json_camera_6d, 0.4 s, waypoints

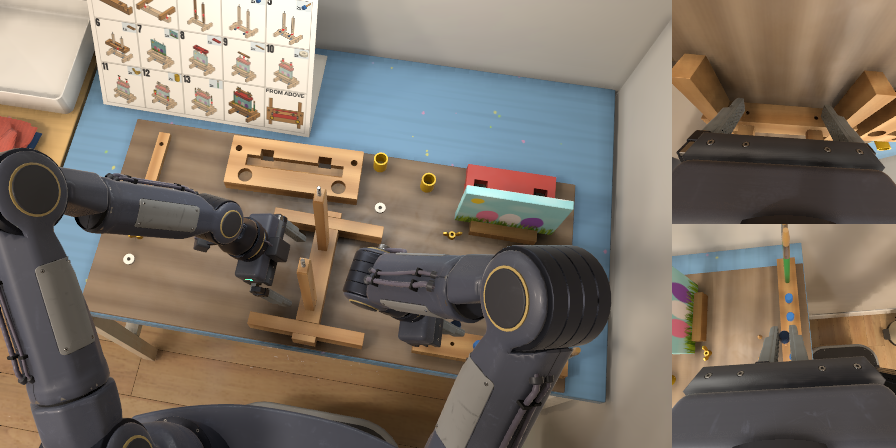R 189 157 1046, 63 37 69, -17 92 -35, 14. L -79 79 1174, 47 39 79, 19 -92 34, 110. Base. Camera 1166, -1 -35 -94
{"right": {"position": [0.189, 0.157, 1.046], "rotation": [0.762, -0.102, -0.640, -0.168, 0.922, -0.348], "gripper": 0.014}, "left": {"position": [-0.079, 0.079, 1.174], "rotation": [-0.863, 0.005, 0.505, 0.193, -0.921, 0.339], "gripper": 0.110}, "base": [0.000, 0.000, 0.000]}

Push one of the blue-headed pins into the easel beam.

{"right": {"position": [0.165, 0.121, 1.063], "rotation": [0.918, 0.026, -0.397, -0.174, 0.923, -0.343], "gripper": 0.000}, "left": {"position": [-0.079, 0.079, 1.174], "rotation": [-0.866, 0.011, 0.500, 0.188, -0.920, 0.345], "gripper": 0.110}, "base": [0.000, 0.000, 0.000]}
